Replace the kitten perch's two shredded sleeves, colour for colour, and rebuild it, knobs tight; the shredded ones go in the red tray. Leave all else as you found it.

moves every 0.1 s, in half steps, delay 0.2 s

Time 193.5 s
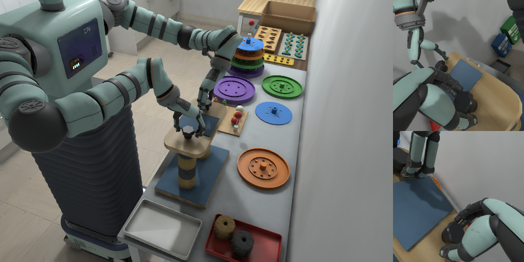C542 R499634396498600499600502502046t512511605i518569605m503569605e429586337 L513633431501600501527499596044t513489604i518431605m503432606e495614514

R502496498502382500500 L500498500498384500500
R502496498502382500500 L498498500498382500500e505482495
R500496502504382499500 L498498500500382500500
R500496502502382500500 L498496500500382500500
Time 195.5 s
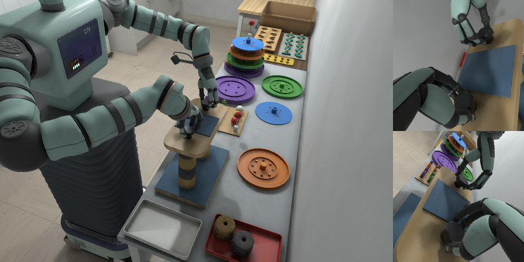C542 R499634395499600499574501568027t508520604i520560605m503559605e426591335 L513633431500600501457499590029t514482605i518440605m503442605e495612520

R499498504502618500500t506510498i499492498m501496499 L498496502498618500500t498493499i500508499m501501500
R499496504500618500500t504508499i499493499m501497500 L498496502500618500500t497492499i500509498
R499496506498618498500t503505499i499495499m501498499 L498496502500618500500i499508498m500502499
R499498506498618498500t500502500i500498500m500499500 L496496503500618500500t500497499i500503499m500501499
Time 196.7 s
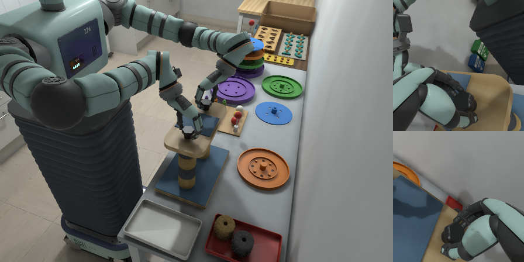C542 R499634396499600500591501458043t513512604i518568605m503566605e436580344 L513633431500600501566499575042t515488605i518433606m503434605e496609506

R498496498502380498500i500499500 L498498500498382500500
R500498500502382498500i500499500m500499500 L498498502498384500500e496502543
R502498500502382500500t500501500 L498498502500384500500
R502496500502382500500 L498498500500382500500e507482493
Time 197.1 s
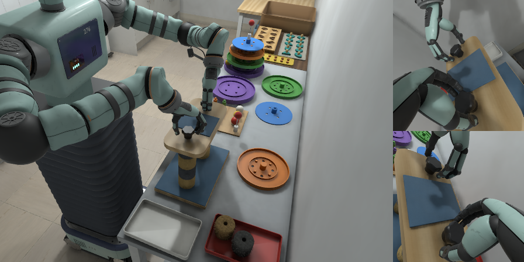C542 R498634396499600499594501535045t512510604i518568605m503568605e426587335 L513633431500600501494499600045t513489605i518432606m503432605e495613518

R500496500502384500500 L500498500498382500500
R498498500502382500500 L500496500498382500500
R498496502502380500500t500503500i500497500m500497500 L498496500500382500500t499497500i500503500m500503500
R499496504500380500500t500505500i500495500m500495500 L498496502502382500500t499494500i500508500m500505500
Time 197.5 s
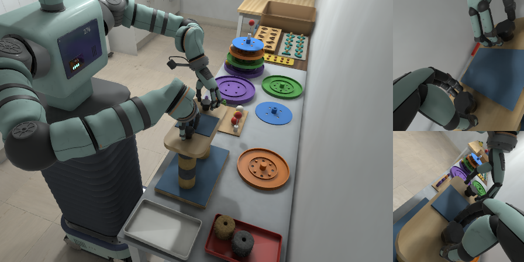C542 R499634395500600500522500598044t513511604i518568605m503568605e432595340 L513633431499600500413499549045t513489605i518432606m503432605e497606515

R499496504500390498500i500495500m500495500 L498496502502390500500i500506500
R498496502500432498500t500504500i500495500m500495500 L499494504502430498500t500495500i500507499m500505500
R496496503498476500500t500504500i500495500m500495500 L499492504502474498500t500496500m500505500
Rt500504500i500499500m500496500 Lt501500500i500502500m500502500
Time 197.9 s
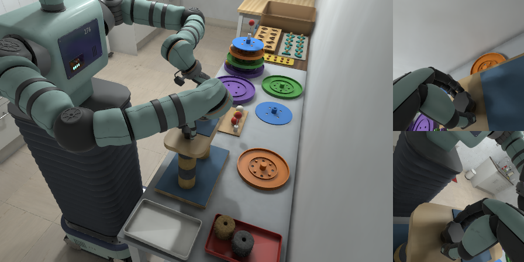C542 R499634395500600502450499586035t513515604i518563605m503563605e445594353 L514634431500600500403500478035t512485605i518439606m503437605e499590500

Rt500501500i500499500m500499500 Lt502482496i499512497m500504499
R498496502498508500500t502518496i499489497m500495498 L498496500500510500500t503466487i499523492m500509496
R498498500498550500500t504535487i499477493m500489496 L496498501500550502500t505455477i498531486m501513494e501550536
R496498501498594500500t506544477i499470487m501484493 L496498501500594502500t505458480i498529488m501511496
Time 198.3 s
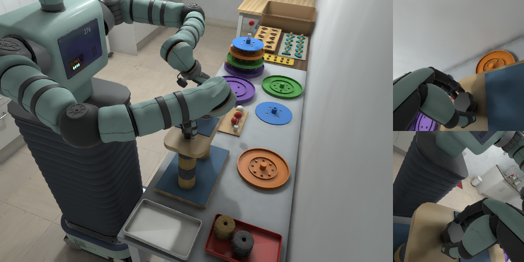C542 R499634396500600501449499586033t512516605i518562606m503560606e445594353 L514633431500600500403500477030t513484605i518440605m503441605e499589499

R496496501500614498500t506542479i499472488m501485494 L498496502498614500500i497529488m501513496
R496496503500618498500t507541480i499471488m501484494 L498496502498618498500t506464484i497526490m500512496
R496496503500618498500t506537483i499474490m500486495 L498496502498618498500t505470489i497522493m500509498
R496496501502620498500t506531488i498479493m500489497 L500496502498618500500t504477493i495516495m500506498
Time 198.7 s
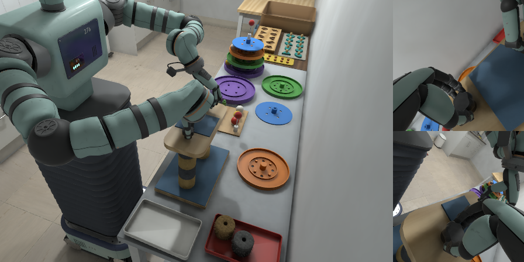C542 R499634395500600499515501599028t511519604i518560605m504559605e435595342 L513633431499600501410499544028t511481604i520441605m504441604e498603511

R496496501502618498500t505524493i498484496m500491498 L500496502498618500500t505485496i493511497m500504499
R496498503502616500500t504516496i498489498m500494499 L500496502498618500500t503489498i496509498m501503500e495518491
R496498503502618500500t503511497i500491498m500495498 L500496502498618500500t501492499i498508499m501502500
R496498503500620498500t503508499i500492499m501496499 L500496502498618500500t498494499i498508499m501501500
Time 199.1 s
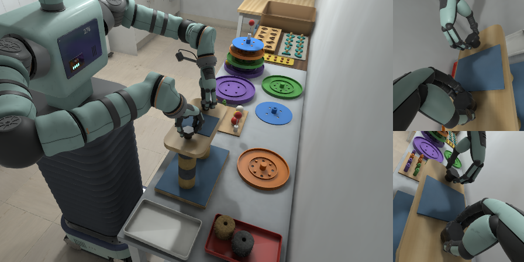C542 R499634395499600499591501540029t512519604i517561605m503560606e425586335 L513633431500600501489499599029t515482604i519440606m503441605e495612520

R499496504500618498500t502506499i500493499m501496499 L500496502500616500500i499508498
R499496504500618500500i500494499 L498496502500618500500i499508498
R499498504498618500500t500503500i500498500m500499500 L498496502500618500500t499498500i500503500m500501500
R499496504496610501500t500501500i500501500m499500500 L500496502500610500500t500501500i500499500m500501500
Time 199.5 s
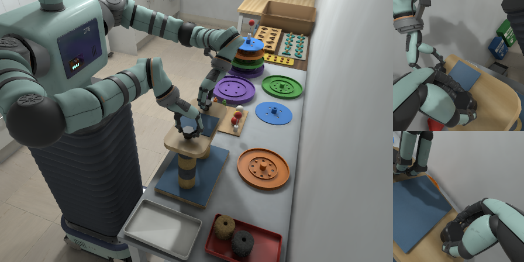C542 R499634395499600501589501454031t513518604i518561606m503560605e437578344 L513634431500600500570500571030t516483605i518439606m503440605e496608506

R498496502496568499500t500499500i500502500m499502500 L500496500500568500500t500501500i500499500m500499500
R498496502498518498500i500502500m500502500 L498496500502516498500t500502500i500498500m500498500
R498496502500456500500t501498500i500503500m500503500 L496496503502456498500t500503500i500498500m500498500
R496496503500408502500t501495500i500505500m500505500 L496496503502408500500t500505500i500494500m500495500e505550578
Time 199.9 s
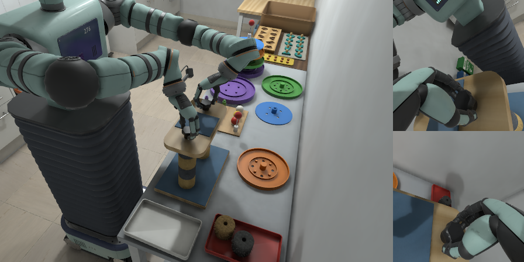C542 R499634395500600500555500416034t511516605i518563606m503562606e445570356 L514634430499600499596501527033t516484605i518437606m503439606e496600493

R496496501500388500500m500505500e433562420 L496498503500386500500t498505500i500494499m500494500
R498498498500382498500 L498498502500382500500i500497499m501496500
R498496498500380498500 L498496500498382500500t498501500
R496496499500380498500 L498496500498382500500t498500500e491514564
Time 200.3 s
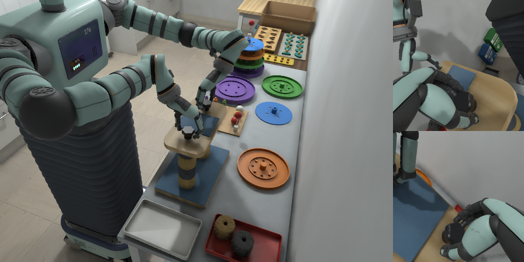C542 R499634396499600500598501479043t512512605i518568606m503567606e432582340 L513634431501600501548499588044t515489605i518431606m503433606e496610512

R498496498502380500500 L498496500498382500500
R502496498502382500500i499500500 L498498500498382500500i499501500
R502498500502382498500m501500500 L498500502498382500500e507480493
R502498502502384500500 L498498500500384500500
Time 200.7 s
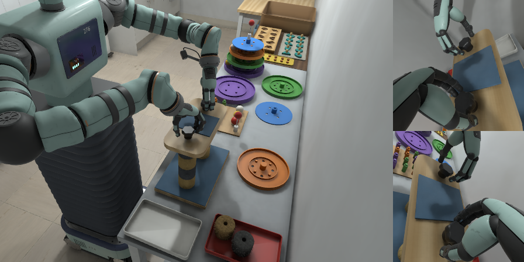C542 R498634395499600499577502564044t512511605i518568606m503568606e425588335 L513634431500600501461499592044t513489605i518432605m504433606e495609522

R500496500502382500500 L500496500500382500500
R498496502502380500500t500503500i500497500m500496500 L500496500500382500500t500497500i500503500m500503500
R497496505502382500500t500505500i500492500m500494500 L498496500500382500500t500495500i500505500m500506500
R497496505500390500500t500505500i500495500 L498494502502390500500
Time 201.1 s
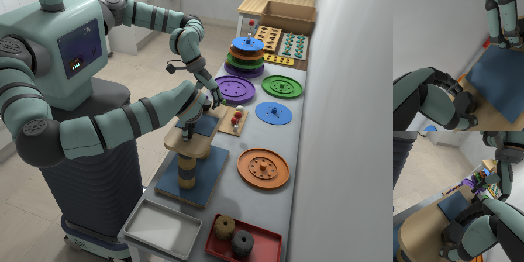C542 R499634395500600500510500600044t512511605i517568606m504568606e432593340 L513634431499600500408499538044t513489605i517433605m504433606e498604515

R498496502498432498500t500505500i500494500m500494500 L499492504502430498500t500495500i500505500m500506500
R498496502498476498500t500504500i500498500 Lt500495500i500505500m500505500
Rt500506499i500494499m500497499 Lt500495499i500502500m500502499
R496496503498508500500t502521494i500484496m500493497 L498496500500508500500t501481495i500510497m500505497
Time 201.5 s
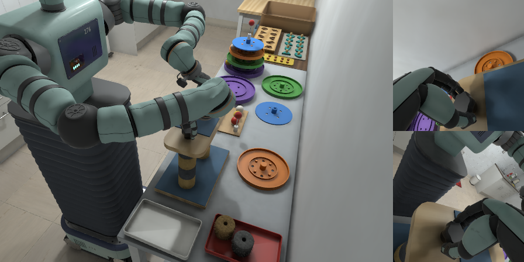C542 R499634395500600501448499586033t513516605i517562606m504561606e445593353 L513633431500600500403500476033t513485605i517439605m504440606e499588499

R498496500498550500500t504535486i500476491m500488495 L498498500500550502500t503468489i500519494m500510496
R498496500498594500500t504539483i499474490m500487495 L496498501500594502500t504462483i500524491m500512495
R496496501500614500500t505540482i498472489m501485495 L496496503500614500500t506459481i499526490m500514495
R496496501500618500500t505539482 L498496502498618498500
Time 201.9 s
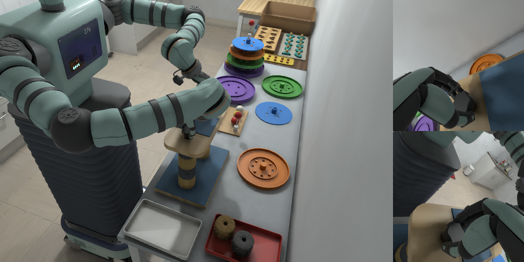C542 R499634395500600499482501598028t512518604i518560605m503559605e439595346 L513634430499600501401499512029t512482604i519440605m503441605e499598507

R498496500500620498500t505534486i499476491m501488496 L500496502498618498500t505464484i499524491m501513496e482558563
R496496501500618498500t507527491i494482494m500490497 L498496502498618498500t501469487i503520493m501509497
R496496501502616498500t509519495i493487496m499493498 L498496502498616500500t498476492i503516496m502506498
R496496501502614498500t508513498i496490498m500495499 L500496500498614500500t497484496i500511498m501504499
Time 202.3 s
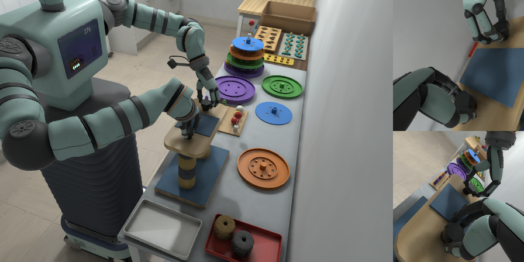C542 R499634395500600499557501582027t508519604i523558605m504559605e428592337 L513634431500600501438499578028t516481604i516440605m503442605e496608519

R496496503502614500500t506509498i498492498m501497499 L500496500498614500500t496493498i500506499m501502499e501510465
R496496503500618500500t504506499i498493499 L498496500500616500500t496495499i500504500m500501500
R498498502500620498500t503504499i498493498m501497499 L498496500500618500500t495496499i500503499
R499496504498618498500t502505499i499493499 L498496502500618500500t497494499i500505499
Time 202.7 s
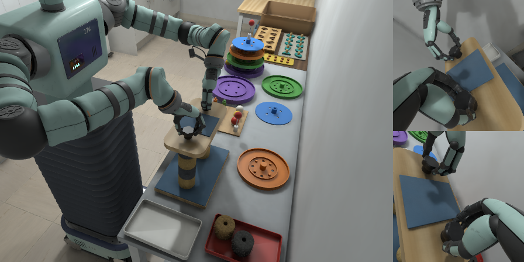C542 R499634395499600500599501510030t513518604i519561606m503560605e426584336 L513634431500600501519499598030t514482604i518439605m504440605e495612519

R499496504498618500500t500503500i500498500m500499500 L496496503500620500500t500498500i500502500m500501500
R498496502498614500500t499501500i501501500m500501500 L496496503500614500500t502500500i500501500m500500499
R496496503496574499500t499500500i500502500m500502500 L498496502500574498500t502501500i500499500m500499500
R496494503496522499500t500499500i500502500m500502500 L498496502500522498500t502502500i500498500m500498500
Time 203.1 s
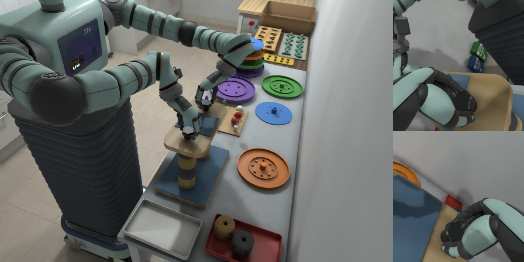C542 R499634395499600501571501429031t513517605i519561606m503560605e440575348 L513634431499600500588501547032t512483604i518438605m503440605e497605501

R498496502498460500500t501498500i500503500m500503500 L496496503502460498500t501503500i500498500m500497500
R498498502500410500500t501495500i500505500m500505500 L496496503502410500500t500506500i500496500m500494500
R496498501500388500500t500495500m500506500 L498498502502386500500t499505500e498554591
R496496499500384500500i499503500 L498498500500382500500
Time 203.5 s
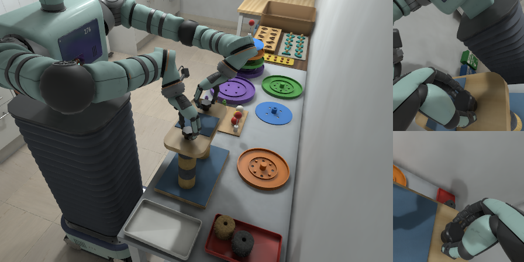C542 R499634396499600500572500430036t513515605i519564606m503563605e444571353 L513634431500600500588500547036t514485604i518436606m503437605e497602496

R498496498500382500500 L498496500498382500500t499501500
R498498498502380498500m501500500 L498496502498382500500
R498498500502384498500 L498498502498384500500
R500496500502386500500 L498498500498388500500e501492522
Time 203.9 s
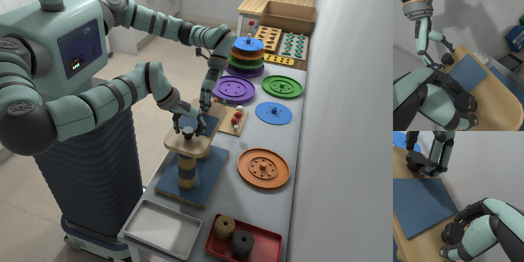C542 R498634396499600499597501522044t513511605i518568606m503568605e426585336 L513634431500600501507499600044t513489604i518432606m503433605e495611519

R502496500502386500500i500499500 L498496500500388500500
R502496500502384500500 L498496500500384500500
R500496500502382500500 L500498500498382500500e513462448
R498496502502382500500t500502500i500498500m500498500 L498498500500382500500t500498500i500502500m500502500
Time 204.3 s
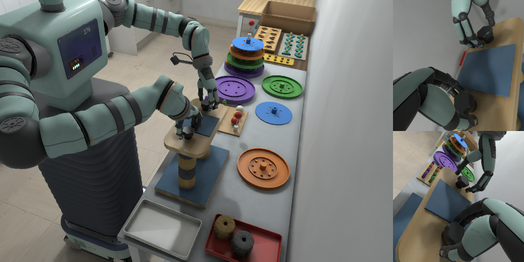C542 R499634395500600499546501589044t513511605i518568606m504568605e428592337 L513634431500600501429499570044t513489604i518432606m503433605e497606519

R497496505502382500500t500505500i500494500m500495500 L496496501500382500500t500495500i500505500m500505500
R497496505500386500500m500495500 L498494502502384498500t500495500i500505500
R499496504498422500500t500505500i500494500m500495500 L501494504502420498500t500495500i500506500m500505500
R498496502498468498500t500504500i500495500m500495500 L498494502500468498500t500496500i500506500m500505500
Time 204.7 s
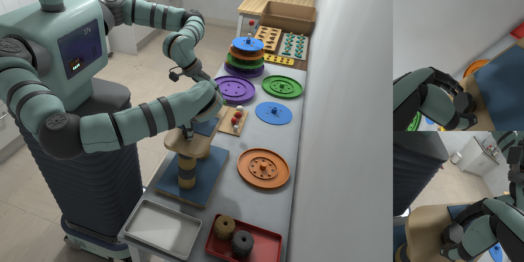C542 R499634395500600501471499596038t513513605i518564606m504565605e439594346 L513634430499600500400499500039t513487604i518435606m503436605e499597507

Rt500504500i500498500m500496500 L496496503t500493499i500505499m500502499
Rt501513497i500489497m500496498 Lt502477494i499513496m500506498
R498498500498504500500t503530490i499478493m500491497 L498496502502502502500t504462485i499524491m501511496
R498498500498540502500t505540482i499471488m500487495 L498496500500540502500t505457479i499528488m501513495e502548530
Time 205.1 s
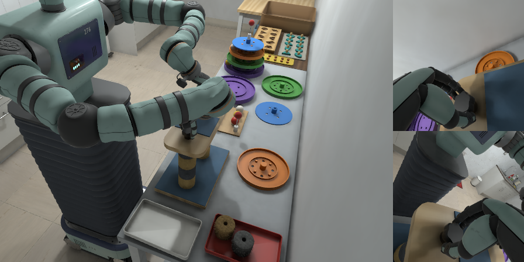C542 R499634396501600501448499586031t513516605i518560606m504560605e445593353 L513634431501600500403501476031t513483604i518440605m503440605e499588499

R498498502498586500500t504538484i499473489m500488496 L498496500500588502500i499528488
R498498502498612500500t505536484i499472489m500487495 L498496502500612500500i499529488m501515495
R498498500500618500500t504533487i500475491m500490496e427488437 L498496502498616498500t505462483i498526490m501514495
R498498500502618498500t504527491i498480494m500492498 L498496502498618500500t504468488i498522493m500511497
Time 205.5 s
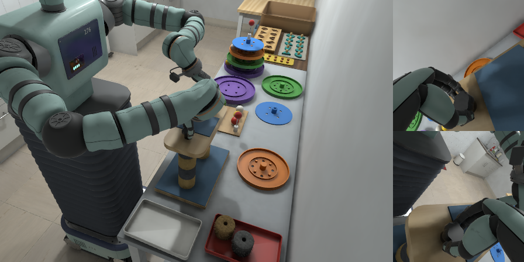C542 R499634396500600499489501599028t512518604i518559605m503558605e440594347 L513634430499600501402499519028t512481604i519441605m503441604e499597506

R496498501500616498500t506519495i495486496m500495499 L501496504498618500500t502475492i500518495m500508498
R496498501500614498500t506514497i496489497m501496499 L500496502498616500500t500483496i503513498m501505499e489532524
R496498501502614498500t505509498i498491498m501497499 L500496502498614500500t498489497i501509498m501503499
R496498503502614500500t504506499i499492499m501498500 L500496502498614500500t497493499i501507499m501502500
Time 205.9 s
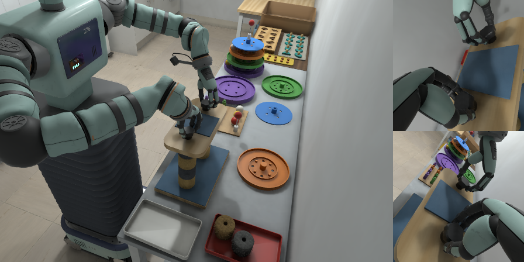C542 R499634395500600499577501563029t511518604i518560606m503559605e425586335 L513634431500600501462499593029t515482604i517439605m503441605e495610521

R496498503500616500500t504505499 L498498502498616500500t497495499i500505499m501501500
R498498502498618500500t504511498i499488497m500496499 L498496502500618500500t497492498i500509498m500503499
R499498504498620500500t503515497i499485496m500494498 L498496502500618500500t498486497i499511497m500505498
R499498504498620500500t501507499i499494499m500498499 L498496502500618502500t499494499i500505499m500502499
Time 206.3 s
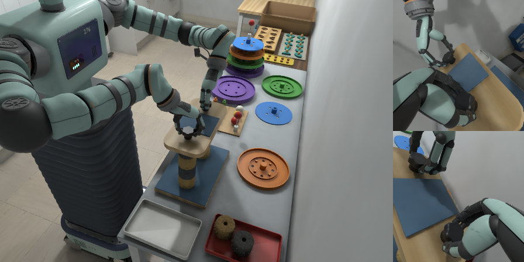C542 R499634395499600501600501493030t513518604i518561606m503560606e428581337 L513634431501600500537499593031t514483605i518439606m503440605e495611516

R499498504498616500500t499500500i500501500m500501500 L498496502500616502500t500501500i500499500m500499500
R498496502496582501500t500499500i500502500m500502500 L498496502500582500500t501502500i500499500
Rt501498500i500503500m500503500 L498496502500534498500t500503500i500498500m500498500
R496496503498472500500t501498500i500503500m500503500 L498496502502474498500t500503500i500498500m500498500
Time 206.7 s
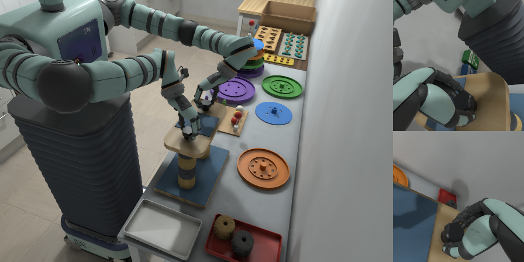C542 R499634395500600501556501417033t511516604i518562606m503561605e445568356 L513634431499600499596501530033t514484604i519437606m503439605e496601493

R496496503498418500500t501496500i500504500m500504500 L496496503502418500500t500504500i500497500m500496500
R496498501498392500500t501495500i500506500m501505500 L496496501500390500500t499505500i499495500m501493500e500554591
R498498500500384500500i500504500 L498496500500382500500t499503500i499496500m501495500
R498496498500380500500i500502499 L498496502498380500500i499498500
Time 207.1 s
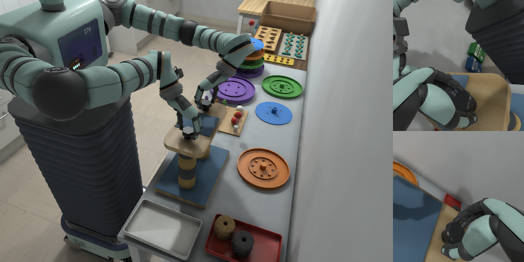C542 R499634396499600500588501452040t512513604i518567606m503565605e438576345 L513634431501600501572499570041t514488604i518434606m503435605e497607505

R498496498502380498500i500500499m500501500 L498498500498380500500t499500500
R498498498502384498500 L498498500498384502500i500501500e495504549
R500498498502386498500i500499500 L498496500498388500500
R502496498502386500500 L498498500498386500500
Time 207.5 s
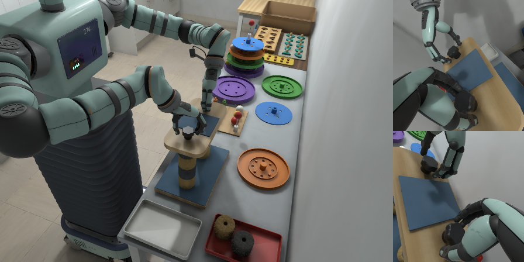C542 R498634396499600499592501538045t513511604i518568605m504568605e425584335 L513634431500600501490499599045t513489604i517432606m504432605e495610521

R502496500502384500500 L498498500498384500500e509476477
R500498502502382500500 L498498502500384500500
R498498502500382500500t500501500m500499500 L498496502500382500500i500501500m500501500
R498496502500382500500t500505500i500495500m500495500 L498496500500380500500t500495500i500505500m500505500
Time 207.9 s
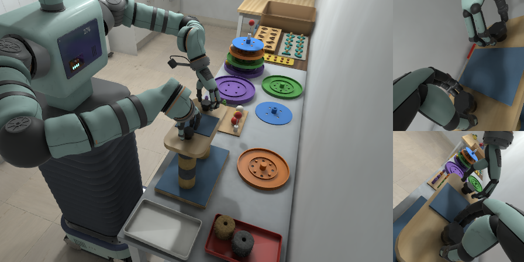C542 R499634395500600500530500595044t513511604i518567605m503568605e430592338 L513634431499600501418499557044t513489604i518432606m504432605e497605517

R499496504500382500500 L498496500502382500500
R499496504500412500500t500505500i500495500m500495500 L498494502502414498500t500495500i500505500m500505500
R498496502498460498500t500504500i500495500m500495500 L499492504502460498500t500496500i500506500m500505500
R496496503t500504500i500495500m500495500 Lt500501500m500505500
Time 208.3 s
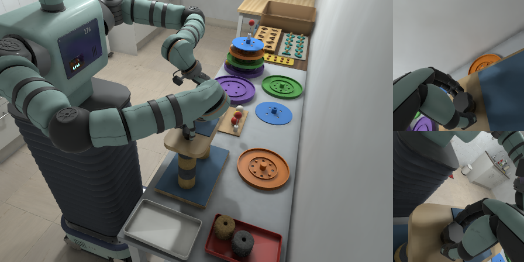C542 R499634395500600502452498588035t513515604i518563605m504563605e445593352 L514634430500600500402500480036t513486605i518437606m504437605e499589500

Rt500501500i499500500 Lt501488498i500507498m500503499
R496498501498530500500t501518496i499489497m500495498 L498498500500532502500t502473492i499516495m500506497
R496498501498578502500t503535487i499478493m500490496 L496498499500580502500t504460483i499525490m500511495
R498498500500610500500t506545478i499471488m500485494 L496496503498608500500
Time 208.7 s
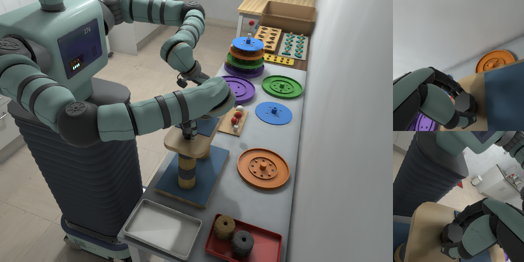C542 R499634396500600500456500590032t512516605i518561605m503560605e444593351 L513634431499600500401499485030t513484604i518440605m504440605e499590501

R498496500500618498500t507543478e429490435 L498496502498616498500t504460481i500527488m500513495
R498496502500620498500t507543478i498471488m501484494 L498496502498618498500t504460481i500528488
R498496502502618500500t507538482i496473490m501485495 L501496504498618500500t503464484i501525490m501511496e483546553
R498496502502616500500t506532487i497478492m501488496 L503496504498616500500t500471489i504521493m502507497
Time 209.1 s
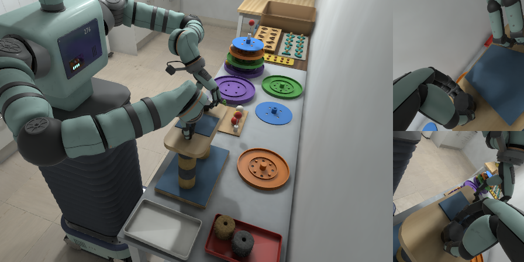C542 R499634395500600499539501592027t511519604i520560605m502559605e429591338 L513634430499600501423499564028t515481604i513440605m502441604e497606518

R498496502500614498500t506525492i496483495m501491497 L503496504498614498500t497478493i504516496m502505499
R497496505500614498500t507517496i493488497m501494499 L500496502498614500500t496485496i502511497m501502499
R497496505502616500500t507510498i496492498m501496499 L500496502498616500500t495491498i501508498m500501500
R498498502502620500500t505508499i498493499m502497499 L500496502498618500500t496493499i500507499
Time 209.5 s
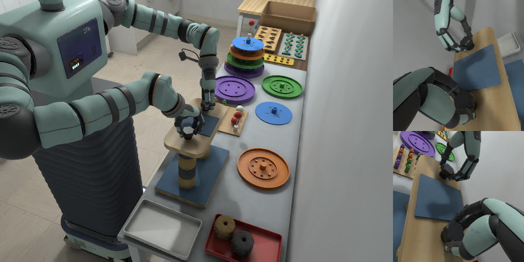C542 R499634395499600499592501540028t510519604i520560605m502559605e425583335 L513634431501600501489499599029t515482604i517439605m504440605e495611521

R499498504500620498500t504505499i498494499 L500496500500618502500t497488497i499511498m500504499
R499496504498618498500t501503500i499497500m501499500 L498496500500618502500t499494499i500506499m500502499
R499498504498618500500t499501500i500499500m499500500 L498496500500618500500t501500500i500500499m500501500
R499496504496592501500t499500500i500501500m499501500 L500494500500592500500t501501500i500499500m500499500
